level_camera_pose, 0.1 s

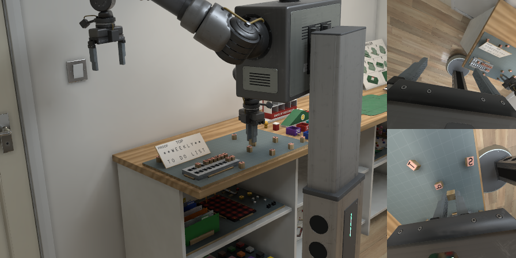R 213 667 1987, 0 100 0, 58 0 -81, 19. L -294 278 1674, 0 100 0, 63 0 78, 110. Base. Camera 750, -1 30 96, 100 4 0
R553667747500600500558500419019 L426569669500600500563500578110 B500500500

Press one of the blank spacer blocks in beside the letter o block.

R542667735499600500561500421010 L426569668
